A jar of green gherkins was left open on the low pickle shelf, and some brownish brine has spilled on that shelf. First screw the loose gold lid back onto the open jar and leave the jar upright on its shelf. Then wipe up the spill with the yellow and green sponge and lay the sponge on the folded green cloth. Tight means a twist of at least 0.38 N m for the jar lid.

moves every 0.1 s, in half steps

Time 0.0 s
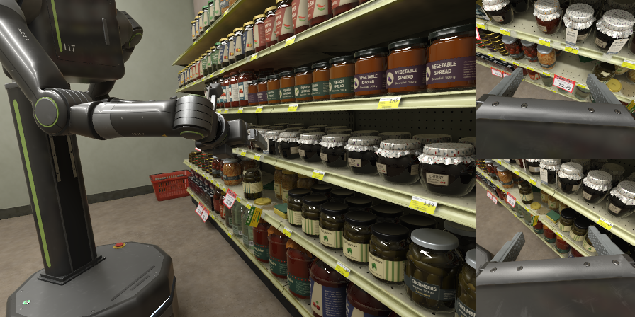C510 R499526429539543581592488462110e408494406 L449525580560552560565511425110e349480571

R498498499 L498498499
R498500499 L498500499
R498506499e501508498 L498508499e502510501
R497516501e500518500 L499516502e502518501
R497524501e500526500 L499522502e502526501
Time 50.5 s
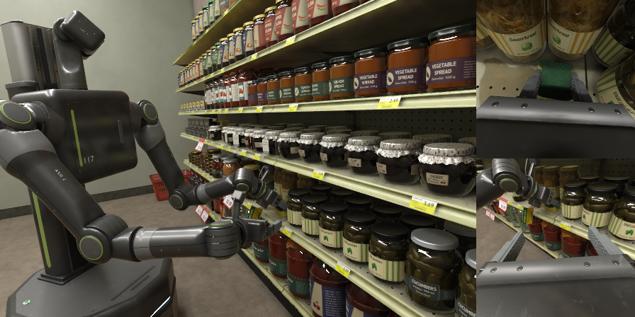C510 R508580446543521588590500457110e413569414 L539598513571565527536500407048e438582531

hold
L498502499499500502495
L498502499
L499502502502500501495
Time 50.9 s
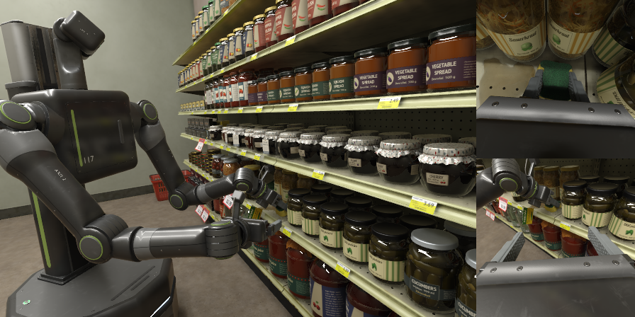C510 R508580446543521588590500457110e413569414 L539598513571565527536499407041e438582531

hold
L498504499499500502495
hold
L497504501500500500495
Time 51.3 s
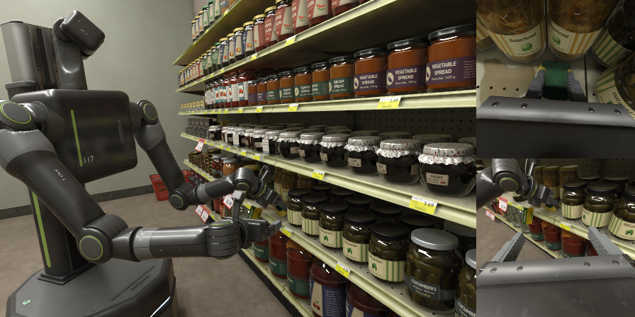C510 R508580445543521588590500457110e413569414 L539597513571565527536500407036e438582531

hold
L499506502499500502495
hold
L497506501501500503495
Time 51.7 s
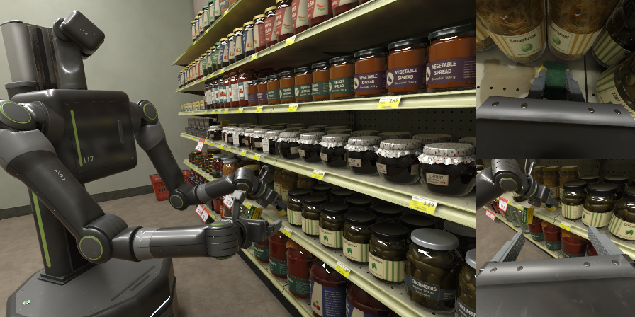C510 R508580445543521588590500457110e413569414 L539597513571565527536499407031e438582532

hold
hold
hold
L500498500500500500495
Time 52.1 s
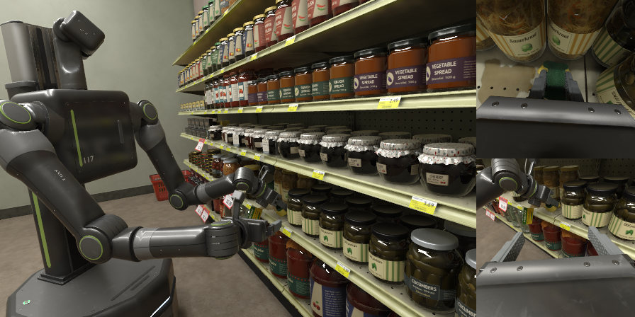C510 R508580445543521588590500457110e413569413 L539597513571565527536500407029e438582531

hold
hold
hold
L497506501499500502540
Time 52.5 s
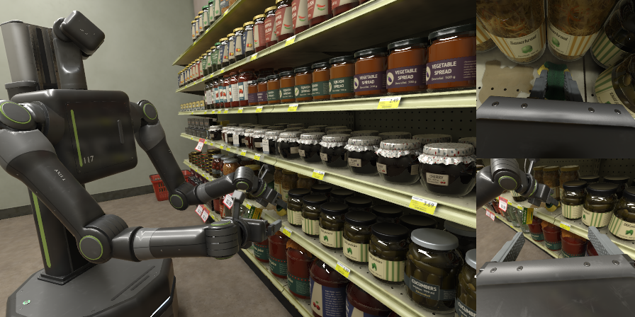C510 R508580445543521588590500457110e413569413 L539596513571565527536500407027e438582531

L497506501499500502540
L499506502500500500540
L499506502502500501540
L497508501501500503540
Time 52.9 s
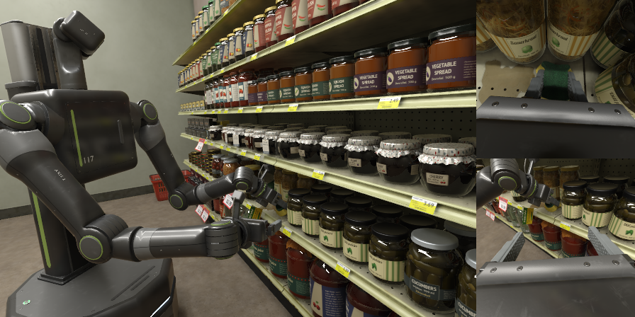C510 R508580445543521588590500457110e413569414 L539596513571565527536500407048e438582531

L500504500499500502520
hold
hold
hold
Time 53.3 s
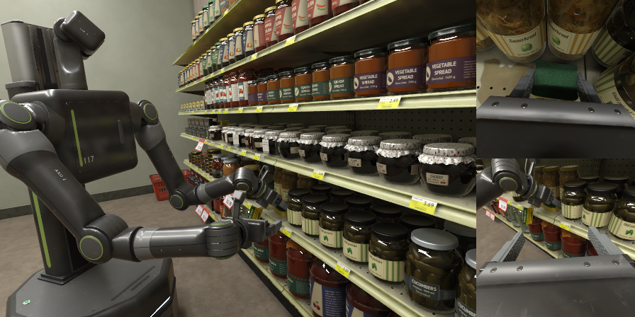C510 R508580446543521588590500457110e413569414 L539597513571565527536500407067e438582531

hold
hold
hold
hold
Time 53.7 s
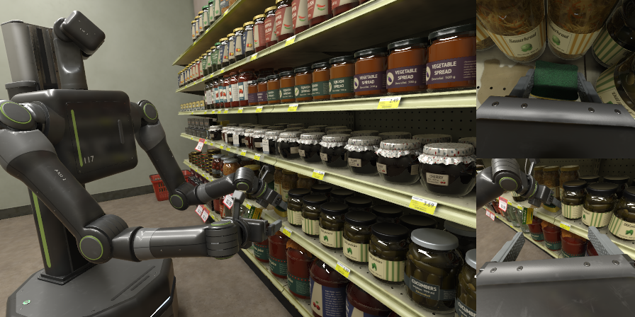C510 R508580446543521588590500457110e413569414 L539597513571565527536500407068e438582531

L494502501
L489508502
L483508503500498500500
L479506505
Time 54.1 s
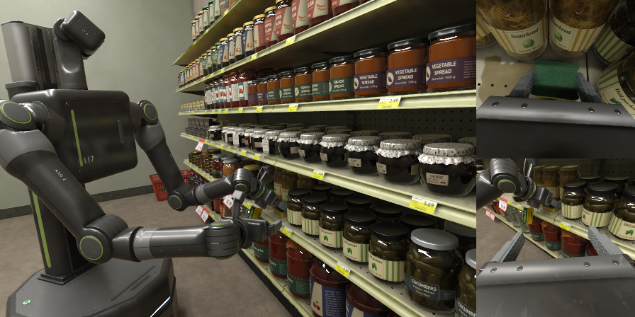C510 R508580446543521588590500457110e413569414 L537598513571565527536499407069e436583531

L475506507501500503500
L474506509
L474506513
L474506516502498501500
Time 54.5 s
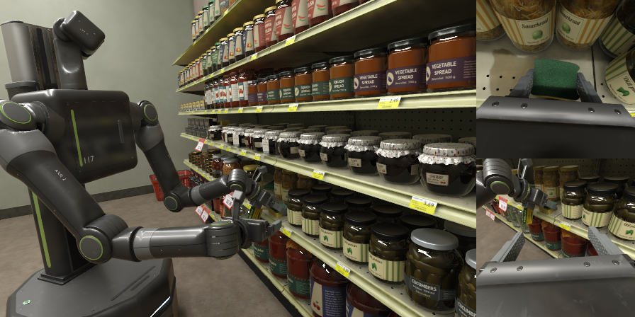C510 R508580445543521588590500457110e413569414 L532599515570566527536500407069e432584533

L478504519
L479504520
L480504522
L483504525
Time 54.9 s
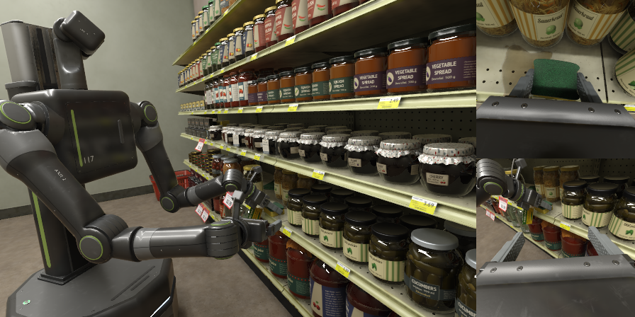C510 R508580445543521588590500457110e413569414 L528599519570565528537500407069e427585536

L487504525
L489504526
L488502528
L486502527
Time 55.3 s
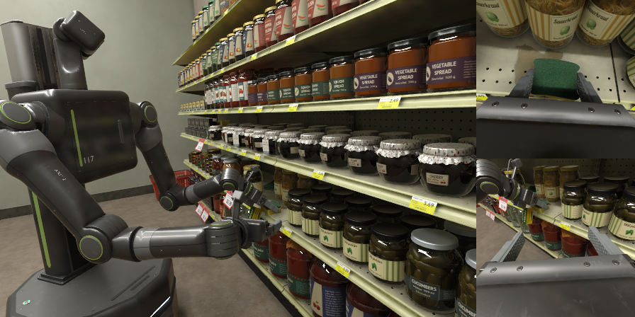C510 R508580445543521588590500457110e413569414 L526599524570565528537500407069e426585541

L486504527
L488504528
L489504526
L489502524
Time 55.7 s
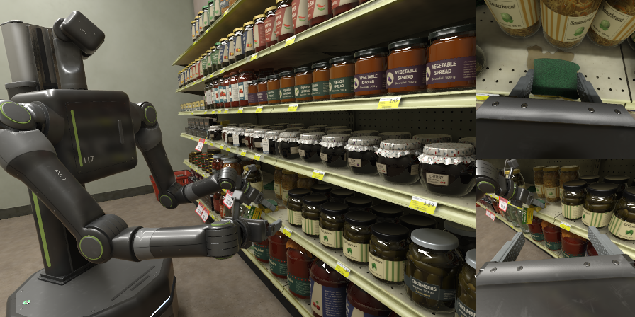C510 R508580446543521588590500457110e413569414 L524599528570565528537500407069e423585547

L491502520
L493504514
hold
hold
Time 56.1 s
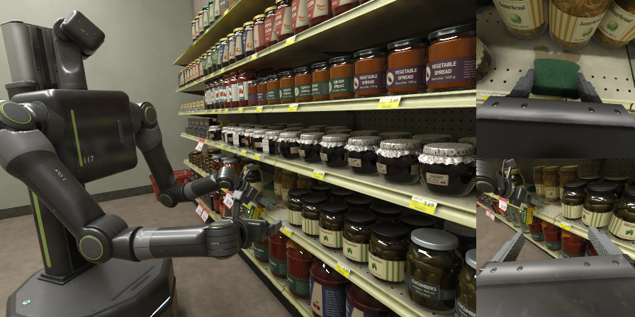C510 R508580446543521588590500457110e413569413 L523599531570565528537500407069e423584550

hold
L496502509
L493502514
L491502520
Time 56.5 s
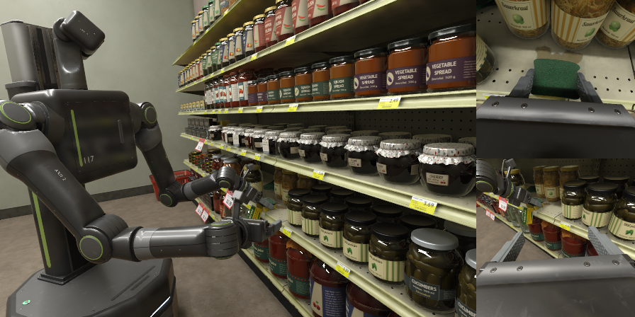C510 R508580446543521588590500457110e413569413 L522599533570565528537500407069e422584551

L489502526
L490502529
L492502529
L502502526
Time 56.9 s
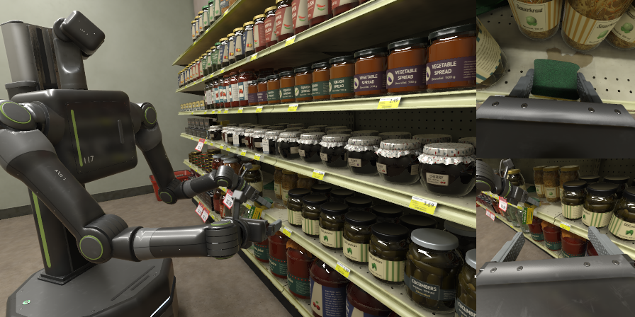C510 R508580446543521588590500457110e413569414 L521599538570566528537500407069e421582558

L513502524
L522502520
L527500517
L527500514
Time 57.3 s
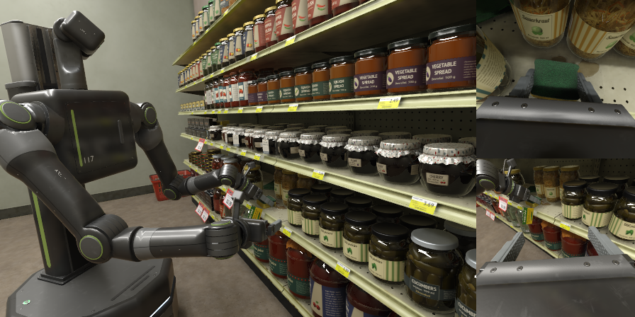C510 R508580446543521588590500457110e413569413 L525599542570566528537500407069e425580562

L526502511
L522500503
L516500494
L510500482
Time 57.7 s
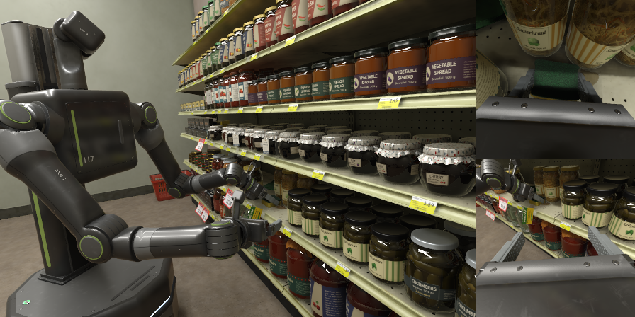C510 R508580446543521588590500457110e413569413 L529599543570566528537501407069e429579562

L507502476
L505500472
L502500470
L503502471
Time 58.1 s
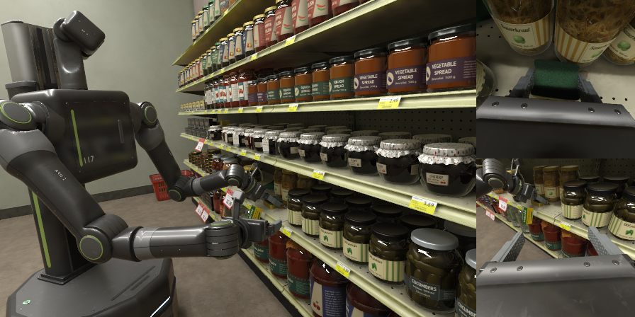C510 R508580446543521588590500457110e413569413 L531599537570566528537501407069e430581556

L505502472
L506500470
L509500470
L512500469
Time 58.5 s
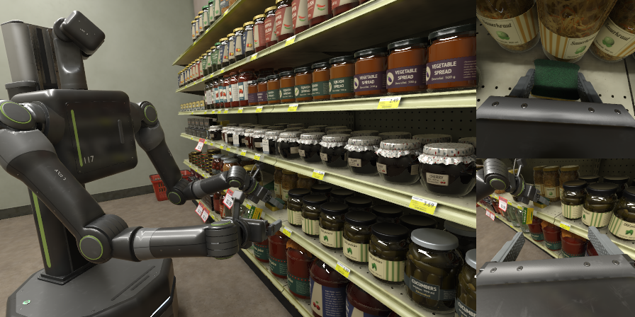C510 R508580445543521588590500456110e413569413 L532599531570566528537501407069e432582549

L510500468
L509502470
L512500469
L510500471
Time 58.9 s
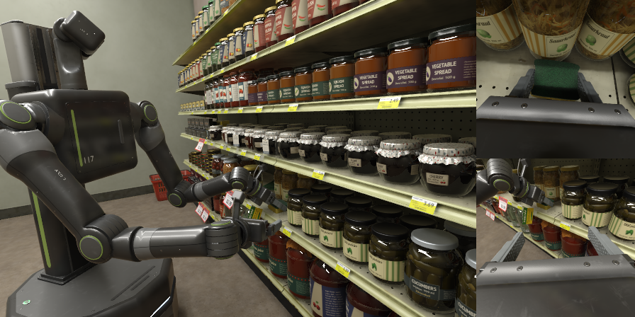C510 R508580446543521588590500457110e413569414 L535599525570566528537501407069e434583542

L509502472
L508502478
L504500483
L501500491
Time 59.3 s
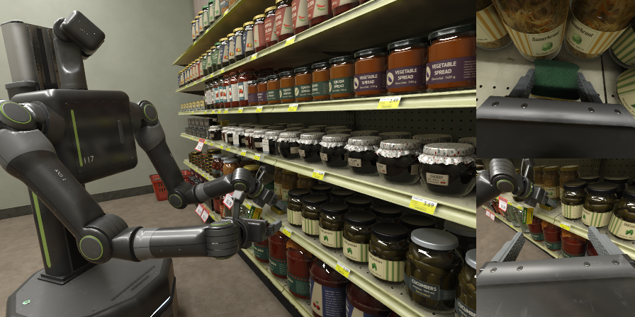C510 R508580446543521588590500457110e413569414 L536599520570566528537501407069e435583537

hold
hold
L499502504
L498502511
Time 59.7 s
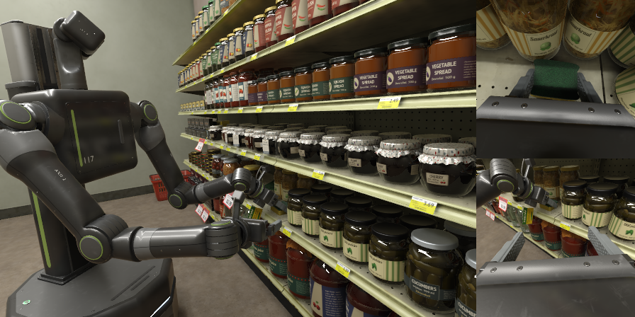C510 R508580446543521588590500457110e413569414 L536599520570566528537501407069e436583538

L496500519
L495500525
L492502529
L488502531
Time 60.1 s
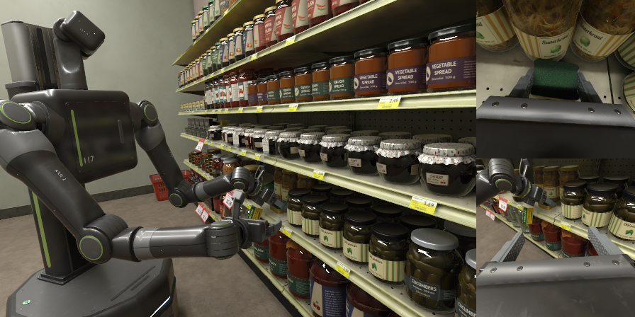C510 R508580445543521588590500456110e413569413 L535599524570566528537500407069e435582542

L488502531
L488502531
L488502531
L490500529
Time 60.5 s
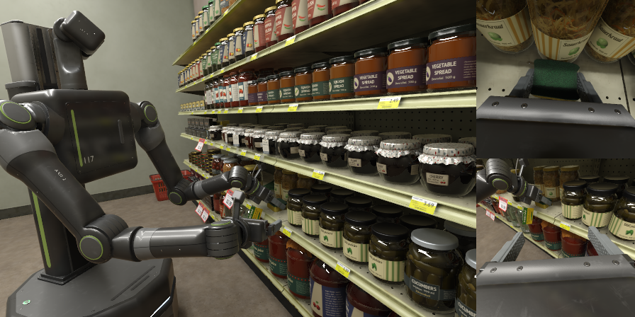C510 R508580446543521588590500457110e413569414 L533599531570566528537500407069e433582549

L491500530
L491502530
L493502532
L496502531
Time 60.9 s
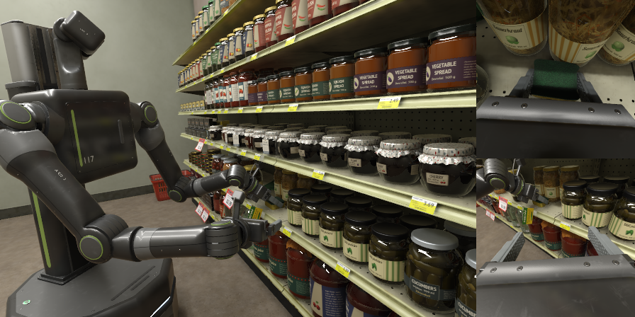C510 R508580446543521588590500457110e413569414 L532599537570566528537500407069e431581556

L496500531
L497500529
L498502528
L499502526
